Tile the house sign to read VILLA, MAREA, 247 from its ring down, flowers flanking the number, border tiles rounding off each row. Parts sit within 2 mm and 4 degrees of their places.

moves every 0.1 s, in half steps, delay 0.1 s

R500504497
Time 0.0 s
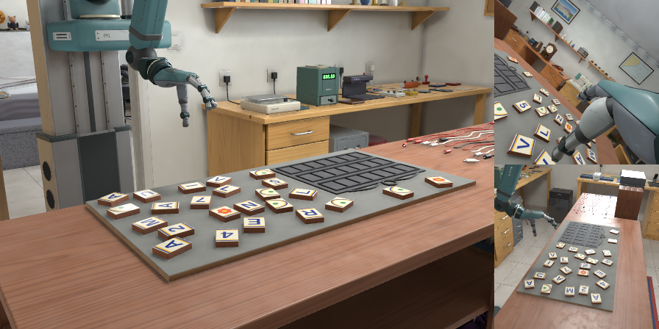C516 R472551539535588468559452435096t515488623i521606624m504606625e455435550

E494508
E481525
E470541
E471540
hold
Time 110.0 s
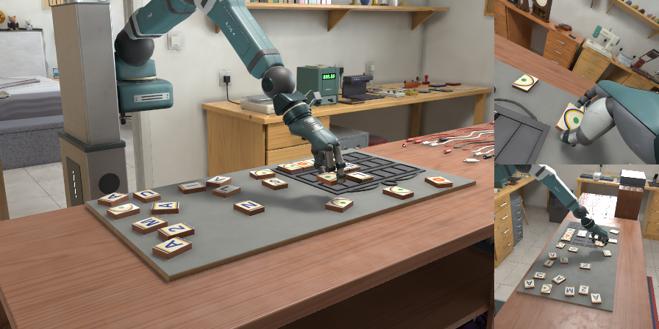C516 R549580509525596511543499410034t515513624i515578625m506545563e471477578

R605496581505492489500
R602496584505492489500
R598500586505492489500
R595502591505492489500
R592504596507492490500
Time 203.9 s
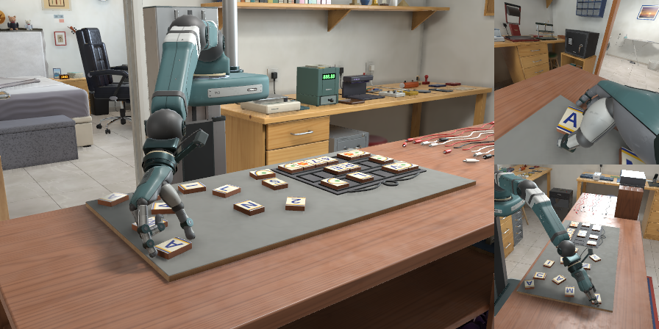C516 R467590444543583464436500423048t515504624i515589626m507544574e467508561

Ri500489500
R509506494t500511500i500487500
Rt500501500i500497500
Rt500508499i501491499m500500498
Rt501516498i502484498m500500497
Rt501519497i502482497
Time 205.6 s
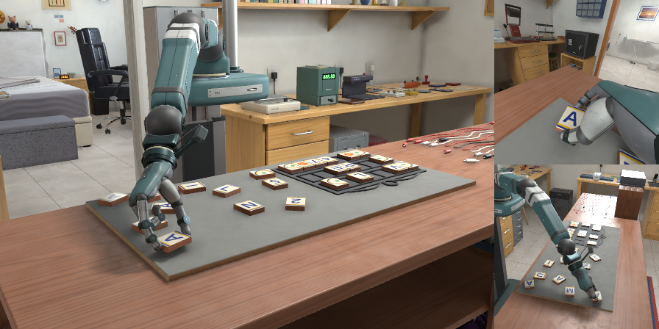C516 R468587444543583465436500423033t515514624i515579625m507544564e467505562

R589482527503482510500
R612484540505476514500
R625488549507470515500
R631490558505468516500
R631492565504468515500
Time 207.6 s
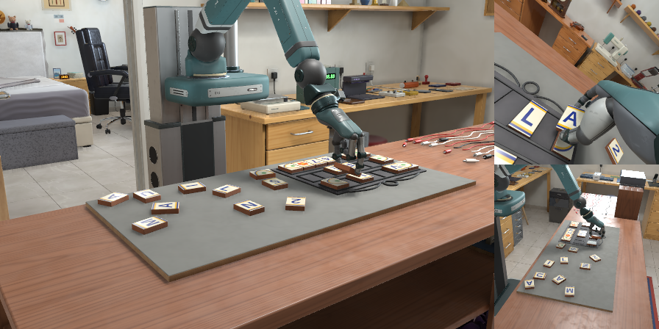C516 R561581528506600502551499414033t515514625i515579625m507545562e511461592

R516512519
hold
R504504498500500500500
hold
Rt501519497i502482497
Rt500515498i501485498
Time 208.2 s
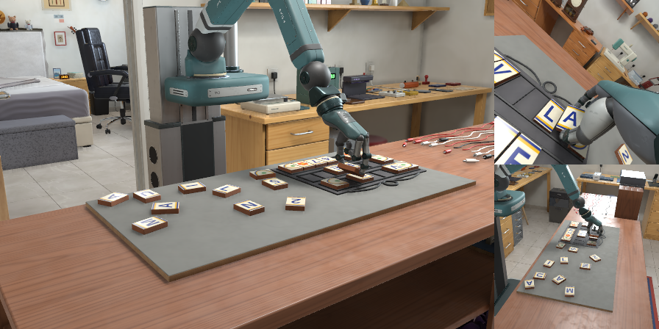C516 R564583534503600502557500418033t515514625i515579625m507545562e513461593

Rt500513498i501487498
Rt500511499i500489499
Rt501510499i501490499
Ri501491499
Rt501509499i501492499
hold
Rt500508499m500500501
R498504499
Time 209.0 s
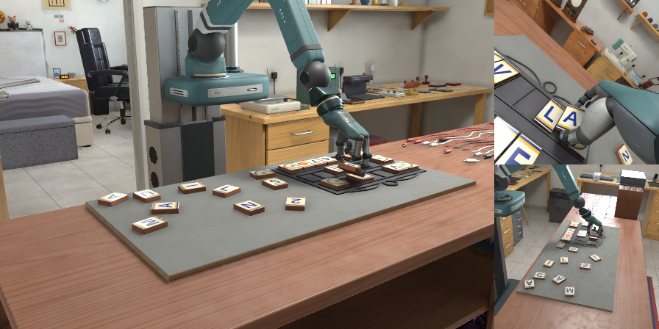C516 R564583534503600502557500418034t515513624i515579625m507545562e513461593

R496502499i500492499
R496502499
Ri500493500
Rm500500501
Rt500508500
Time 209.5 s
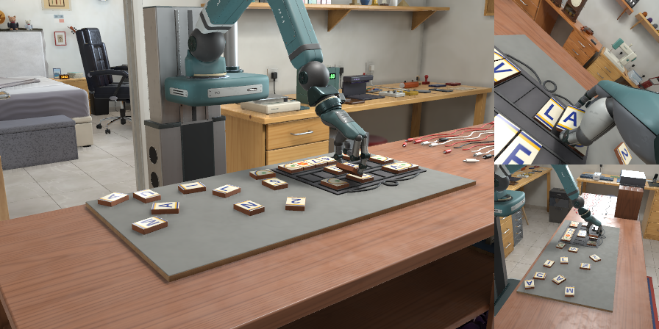C516 R563583534503600502557500418034t515513624i515579625m507545563e513461593

Ri501492499
hold
hold
hold
R498506499
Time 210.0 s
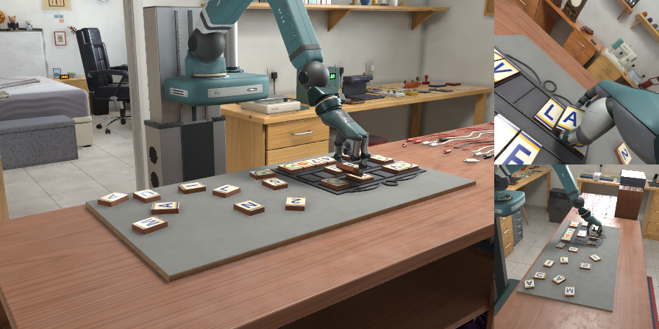C516 R563583534503600502557500418035t515513625i515579625m507545564e513461593

R497510500
R498516499
R501522498
R502522497
R501518496
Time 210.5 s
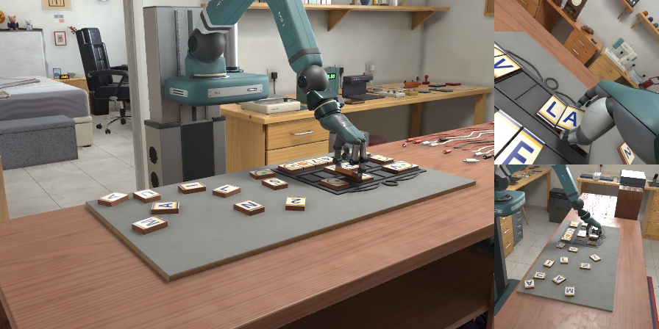C516 R563586534503600502557500418035t515513625i515579625m507545564e513462593

R498512496
R498510496
R498510496
R500512497
R501512498
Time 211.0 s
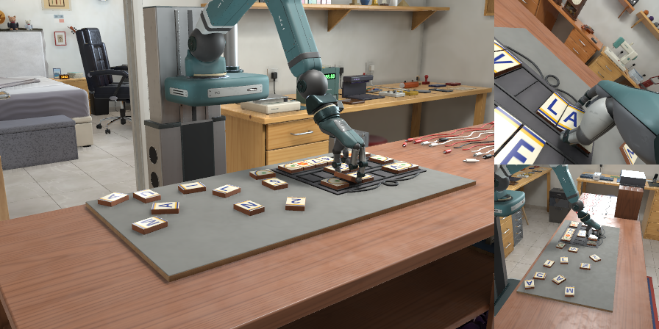C516 R562588534503600502557500418034t515513625i515579625m507545564e514464591

R501512498
R501510498
hold
R502506497
hold
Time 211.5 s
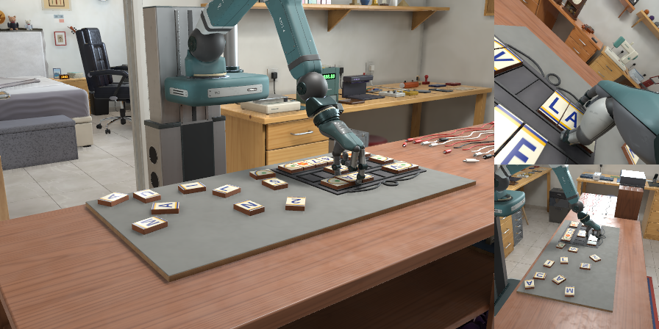C516 R562589534503600502557500418034t514513625i515580625m507545564e514465591

hold
Rt501506500i500495500
Rt500502500i500498500
Rt500499500i500501500
Rt500497500i500503500
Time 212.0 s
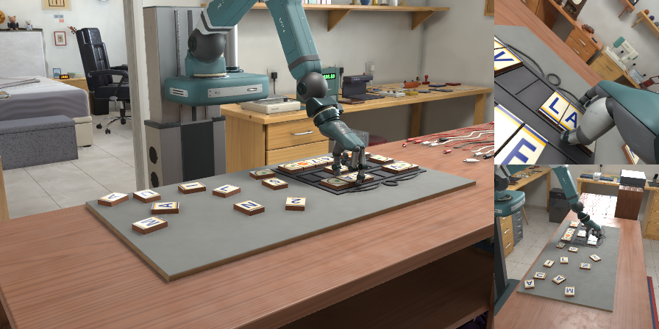C516 R562590534503600502557500418035t514512625i514580625m507545564e514465591

Rt500495500i500505500
Rt501491500i501510500m500499504
Rt501493500m500499507
R500502497500500500500t501496500i501505500m500499507
Ri500501500m500500506
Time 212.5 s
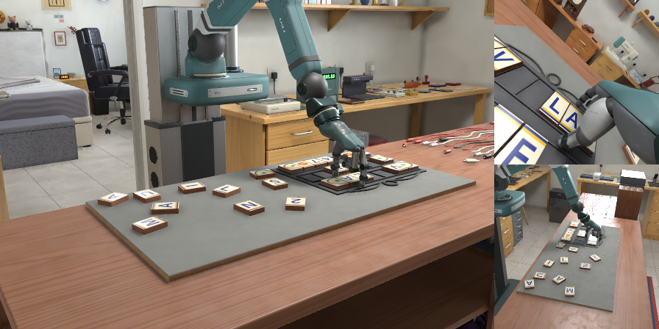C516 R562590534503600502557500418048t515504625i515590625m507544569e514465591

Ri500499500
R501502496m500500503
R501492496
R499480494500502500500t500501500
R486476478501508498500
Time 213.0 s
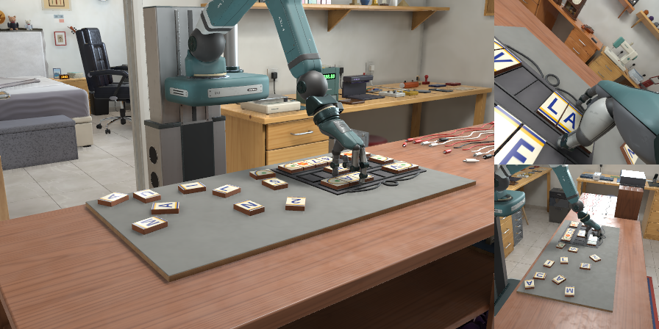C516 R562588534503600502556500417048t515504625i515590625m507544574e514464591

R470480456502518494500
R449484431503528490500
R431488415502536487500
R417492407502542484500
R408496406502542484500
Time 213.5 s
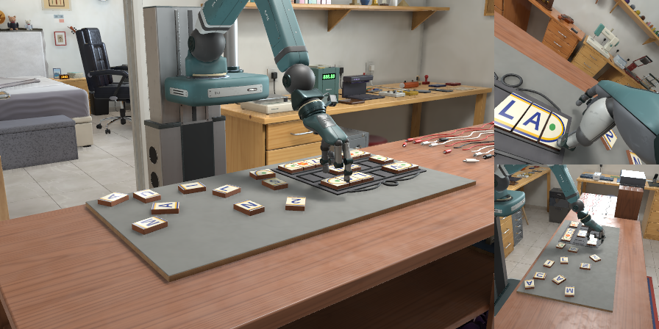C516 R550582519512599502536497407047t515504625i515589625m507544574e507463588

R401498408501542486500
R396500412501542486500
R392502417499542484500
R389504422498542486500
R387504428496540485500
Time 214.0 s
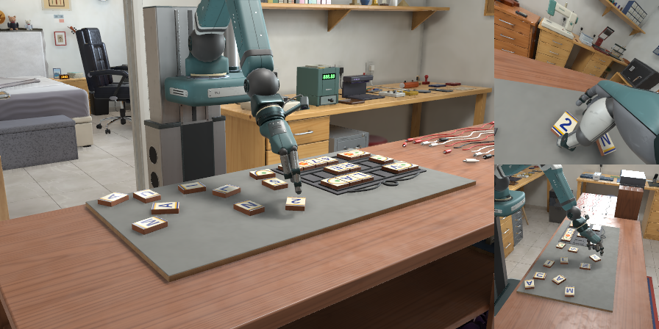C516 R523581496526596495497496400047t515504625i515589625m507544574e494466579

R385506434496540485500
R383506440496538485500
R382508444497538488500
R380510450495538486500
R379512456495538486500
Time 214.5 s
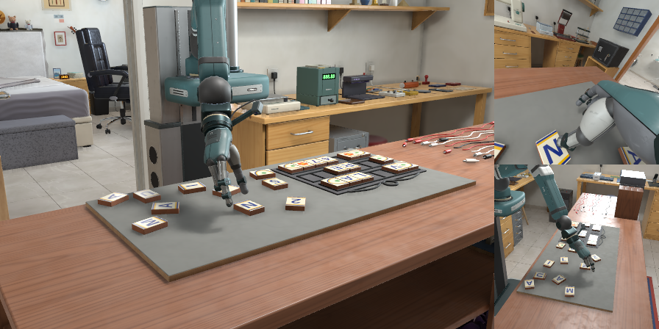C516 R492582479536592482462496407047t515504625i515589625m507544574e479471573

R378514461495536486500
R380516467494536488500
R393518474494532488500
R413518481494526491500
R441518486496518495500
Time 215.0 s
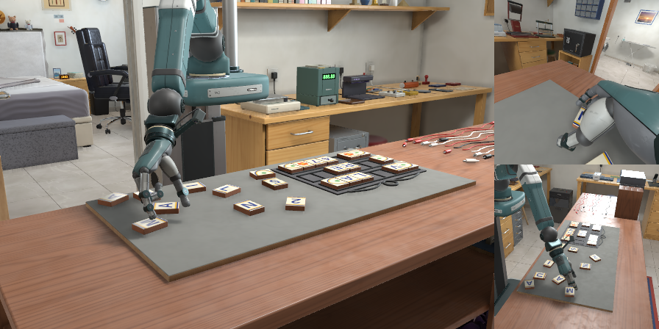C516 R460585471539585466436499424047t515504625i515589625m507544574e465478570

R464518491500512497500
R488512493
hold
R510504497499502502500
hold
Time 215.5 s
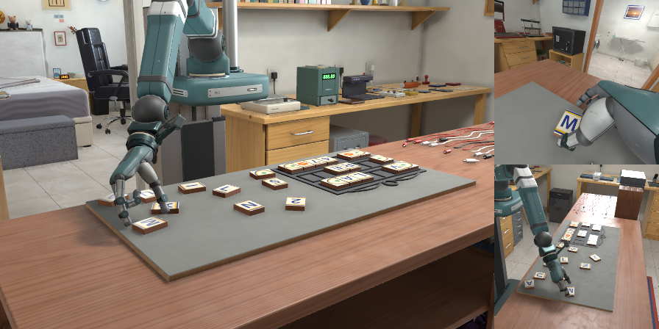C516 R452587469539584463430500428047t515504625i515589625m507544574e460481569

hold
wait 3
R516504495500500500500
R519504494
R518502496
hold
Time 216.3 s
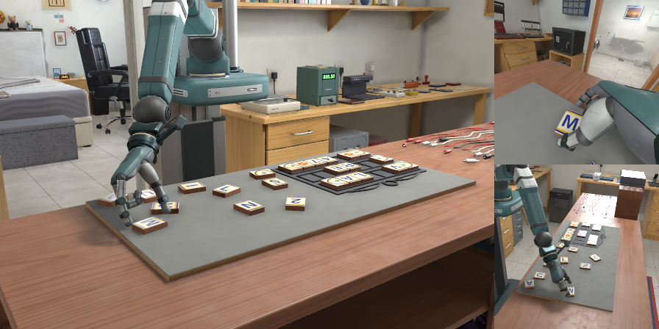C516 R453587469539584462430500428047t515504625i515589625m507544574e460481569

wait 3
R511504495
hold
hold
R511514495
R511524495
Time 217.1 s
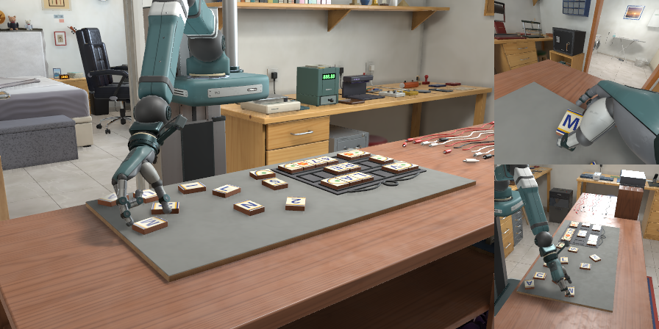C516 R453587469539584462430500428047t515504625i515589625m507544574e461481569

R511524495
R511518495t500504500i500493500
R512512497t500510500i500487500
Ri500488500
Rt500510500i500488500
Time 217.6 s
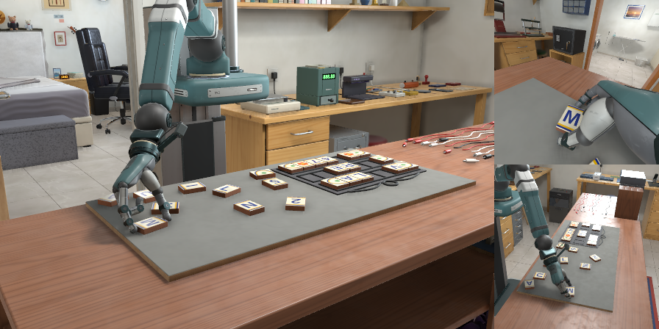C516 R453591470539584462430500428040t516508625i515581625m507544574e460484567

Rt499509500i500502500
Rt500505499i501495499m500500499
Rt500512499i501487498m500500497
Rt500517498i502478496
R506504495i502481496m500500497
Rt500521497i502479496m500500497
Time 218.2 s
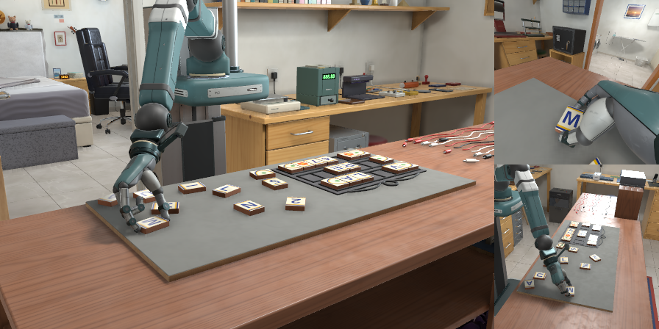C516 R453591470539584462430500428035t516510625i515576625m507544572e460484567

Rt500522497i502480496m500500497
R511504495m500500497
R511502495t500521497m500500497
R511498495
R511492495t500521497m500500497
R512482497
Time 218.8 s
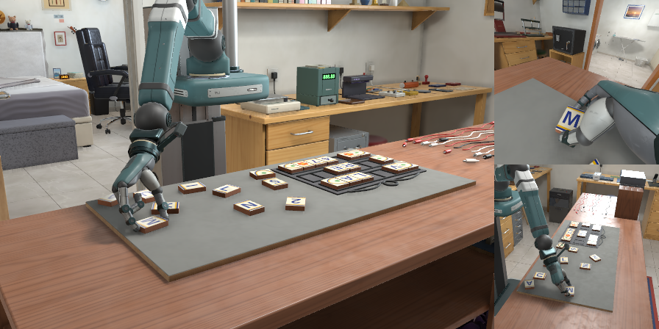C516 R453590469539584462430500428034t515511624i515576625m507544567e460484568

R518476496502500501500t501521497m500500497
R538476498500494503500
R565480503502490504500
R599486510502484504500m500501499
R623488515504478505500
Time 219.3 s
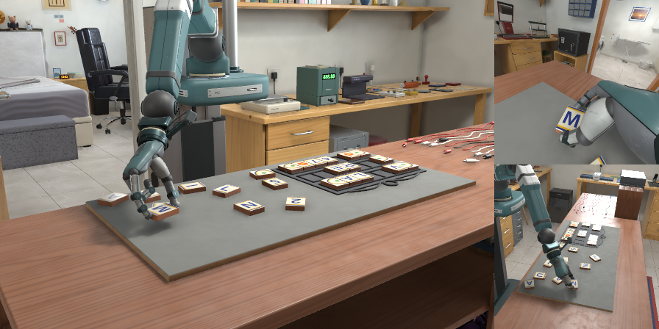C516 R461584470540585465434500424034t515511624i515576625m507544563e463479569

R637492523504476505500
R642492529504474505500
R646494537502472507500
R644494540502472507500
R641496548504472505500
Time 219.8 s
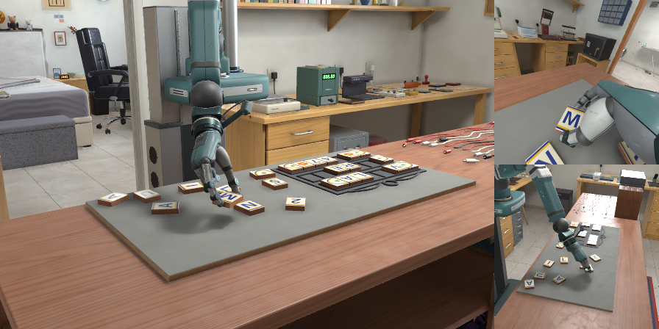C516 R494581479543587477454499411035t515511624i515576625m507545563e477472572

R639496554504472505500
R636498562502472507500
R632498566501472506500
R627500573501472506500
R626500579502470507500
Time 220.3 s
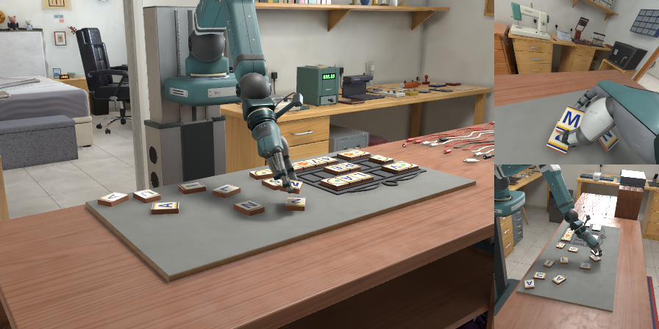C516 R523580493542590488476498403035t515511624i515576625m507545563e492467578

R622500584502470507500t503521497
R617500587501470506500
R609502594501470506500
R603504600501468506500
R600504605500468507500
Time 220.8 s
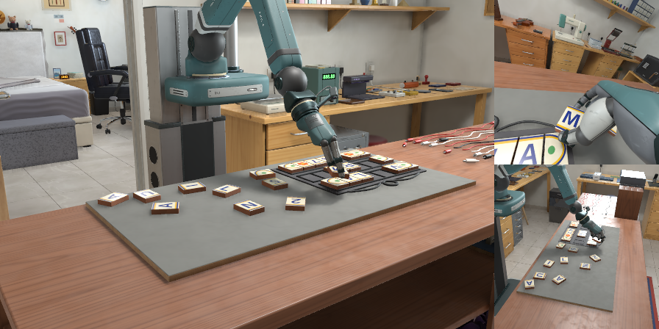C516 R555579519538593501507498400035t517511624i515576625m507545563e505462587

R594504608500468507500
R586504612501468506500
R581506616501468506500
R573508620500466507500t500521497
R566510620500466507500
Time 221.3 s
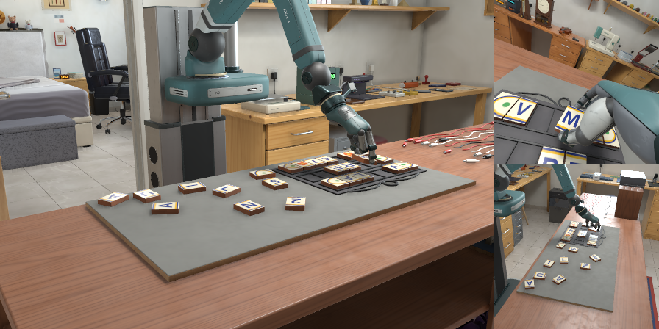C516 R576580549530595510536499407035t517511624i515576625m507545563e516459598

R554514609499470504500
R542516592499474504500
R529516566500482503500
R517516542502488501500
R507512517
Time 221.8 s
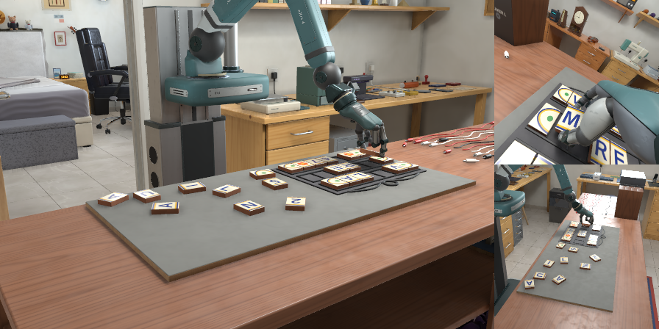C516 R587583573523596515556500417035t516511624i515576625m507545563e523457609

R503506502
hold
hold
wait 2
R496502492
R493502493
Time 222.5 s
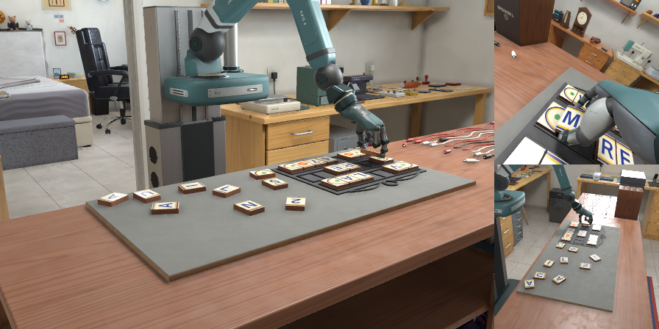C516 R588584575523596516557500418035t516511624i515576625m507545563e525458610

R490504493500500500500
R491504491
hold
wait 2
Rt500519498i502481497
Rt499515498i501485497
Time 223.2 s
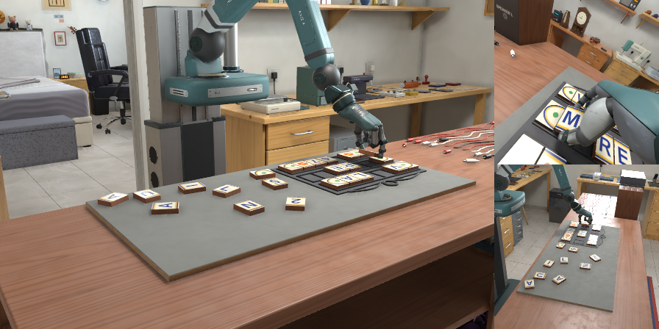C516 R586584575523596515557500418035t516511624i515576625m507545563e524458610

R498502493t500513499i501487498
Rt500511499i501488498
Rt501510499i501490498
Rt501509500i501491499
R498506493
R499516492t500508500i501492499
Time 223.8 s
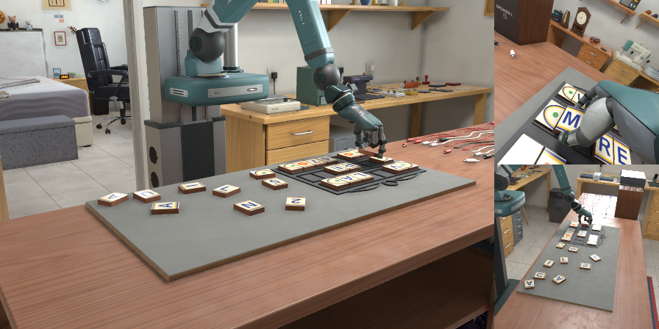C516 R586584575522596515557500418036t516510624i515576625m507545563e524457610

R500526490501502498500
R500526490
R499518492
R498512493
R498510493i500493499m500500501
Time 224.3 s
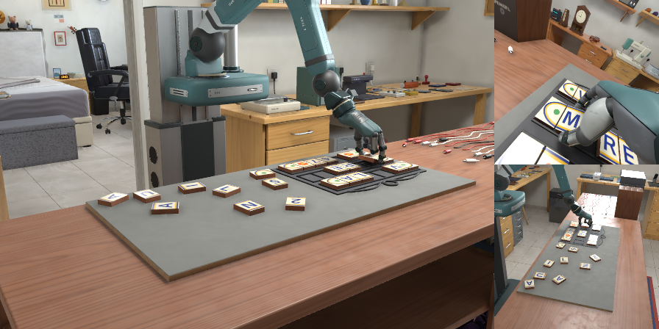C516 R586588574523596515556500417036t516510625i515576625m507545563e526461608

R498508493
R499508494
R499508494
hold
hold
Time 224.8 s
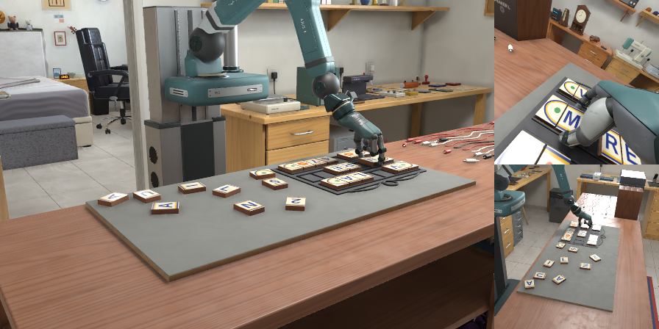C516 R586589574523596515556500417036t515510625i515576625m507545564e527462607

hold
hold
Rt501504500i501496500
Rt501500500i500499500
Rt500498500i500502500
Rt500496500i500504500
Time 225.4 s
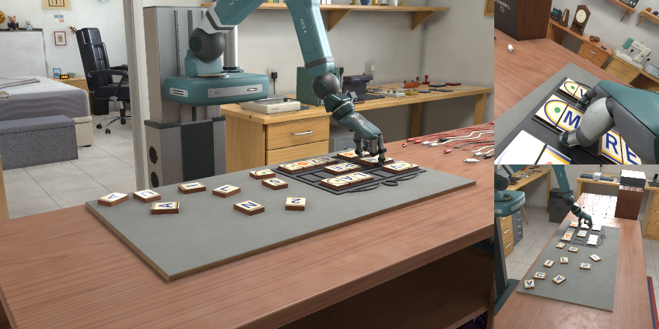C516 R586589574523596515556500417037t515509625i515577625m507545564e527462607

Rt500491500i500513500m500499503
Rt500492500i500514500m500499506
Rt500498500i500509500m500500506
Ri500502500m500500506
R499504492m500500505
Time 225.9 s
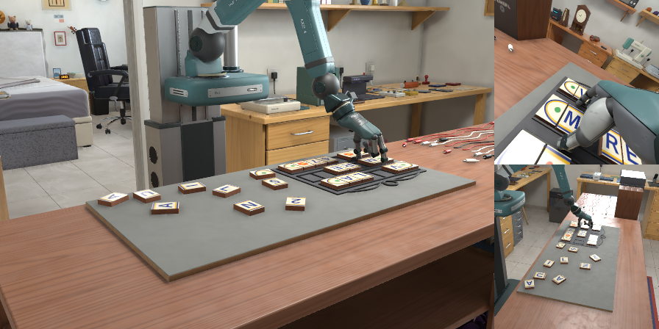C516 R586590575523596515556500417050t515502625i515590626m507544569e527462607

Ri500499500
Rt500501500
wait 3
R498502493
hold
R499496494m500500501
R499486494
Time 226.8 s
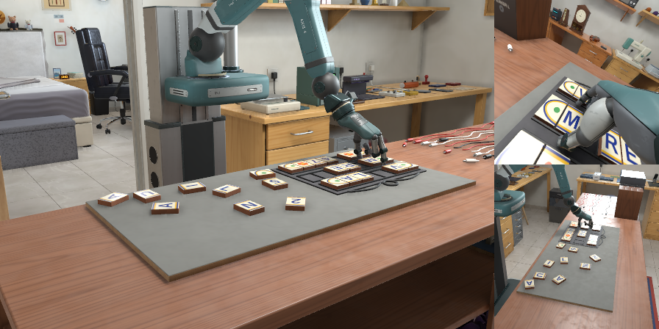C516 R586590574523596515556500417048t515504625i515589626m507544574e527462607

R510476500498492503500
R531474508494480508500
R558476522489466512500
R585478537482452514500
R591482544478446516500
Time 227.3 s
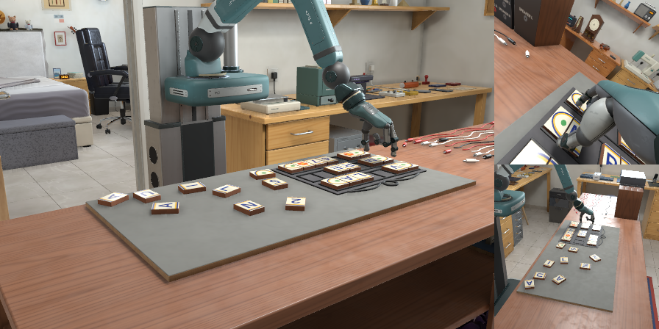C516 R595583578514598512570499428048t515504625i515589626m507544574e527459611

R586488545481450516500
R569496538485460511500
R547504524490472507500
R526506512495484504500
R510506500
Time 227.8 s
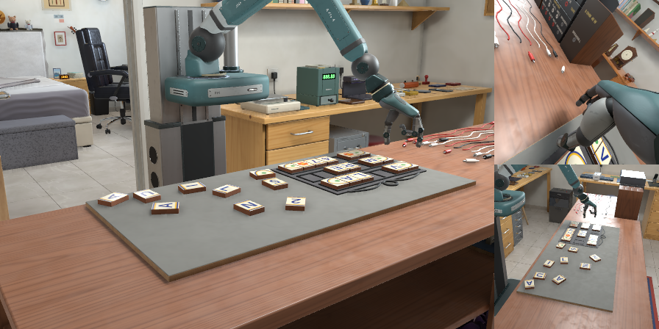C516 R612581589500600500591500458048t515504625i515589626m507544574e534462618

R502504494
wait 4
R498502489
hold
R498504489
hold
hold
B500500499
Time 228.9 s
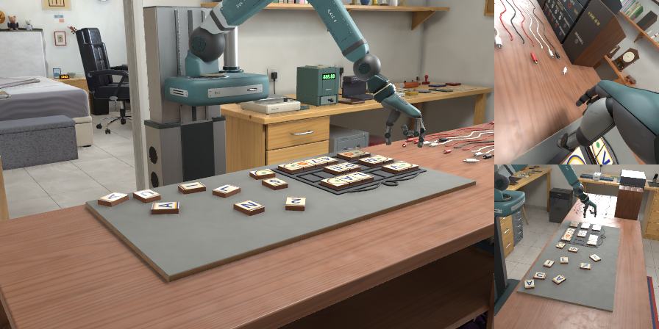C516 R613581589500600499591499459048t515504625i515589626m507544574e534463619

B500500496
B500500490
B499500483
B499500476
R498502489 B498500470
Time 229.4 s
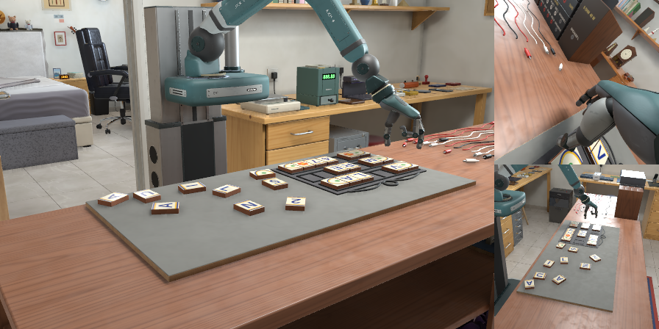C516 R610581584500600499590499456048t515504625i515589626m507544574e533463617

B498500463
B498500457
B498500450
R497504489 B498500445
B497500440
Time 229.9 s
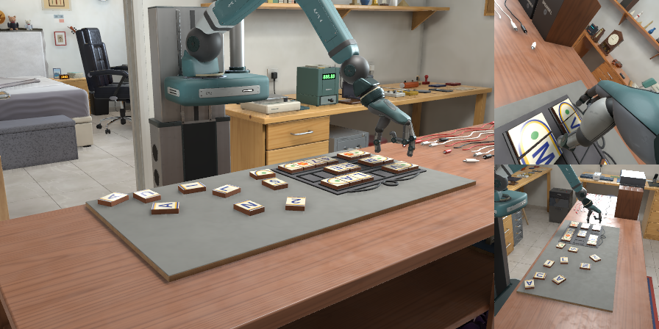C516 R599581566500600499583499444048t515504625i515589626m507544574e526463608

B497500436
B497500430
B497501426
R494504490 B497501423
R493502492 B496501420
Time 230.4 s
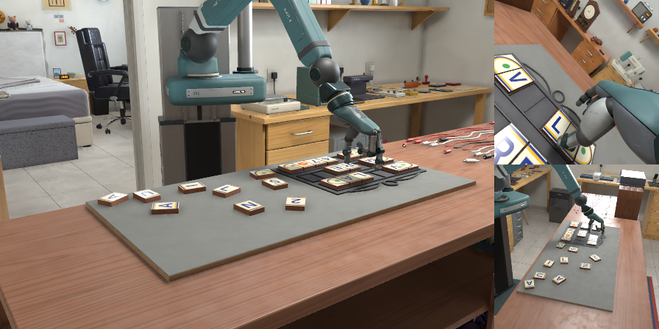C516 R567581534500600499565499424048t515504625i515589626m507544574e511463596

B496501418
B496501416
B497501414
B497501411
B498501410
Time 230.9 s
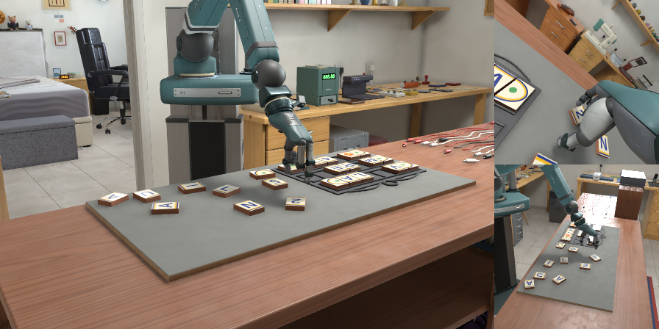C516 R524581511500600499539499408048t515504625i515589626m507544574e489463587

B497501412
B496501414
B496501416
B496501418
B496501421
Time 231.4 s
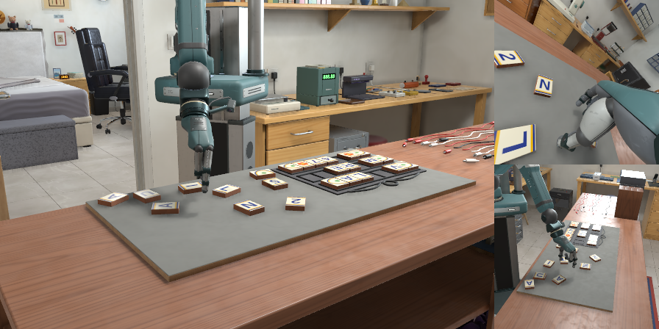C516 R473581501499600499508499400048t515504625i515589626m507544574e464463583

B496501424
B497501428
B498501432
B498501436
B498501440
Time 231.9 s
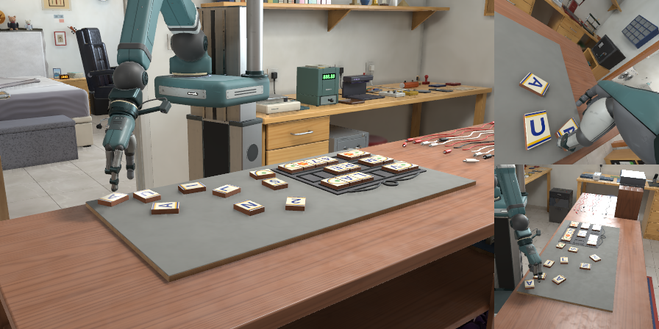C516 R429581505499600499481499402048t515504625i515589626m507544574e442463588

R493502501 B498501447
B499501453
B498501458
R503496503 B498501464
B499501471
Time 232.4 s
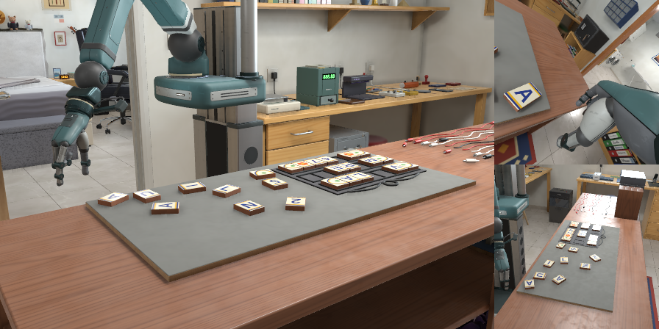C516 R401581516499600499464499407048t515504625i515589626m507544574e429461596

R500502497 B500501477
B500501483
R502500501 B500501490
hold
hold
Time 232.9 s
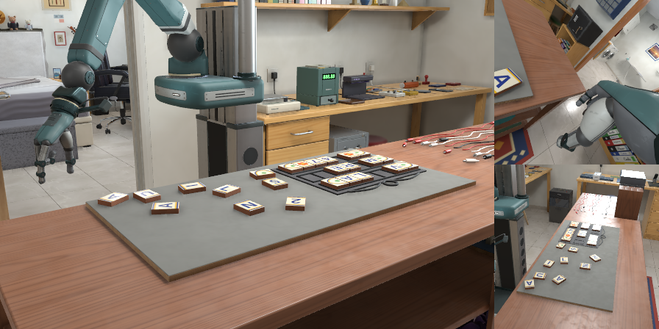C516 R391581520500600499458499409048t515504625i515589626m507544574e424461599

hold
R500500500 B500500500
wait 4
R504498501
R507496500
R507496500
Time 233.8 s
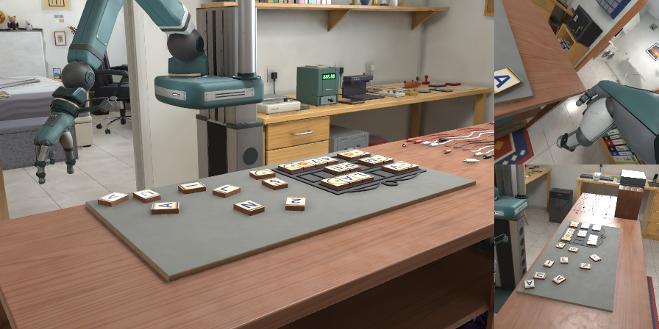C516 R392581520500600499458499409048t515504625i515589626m507544574e424461599

hold
R501500498500500500500
hold
hold
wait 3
R517496493498502496500
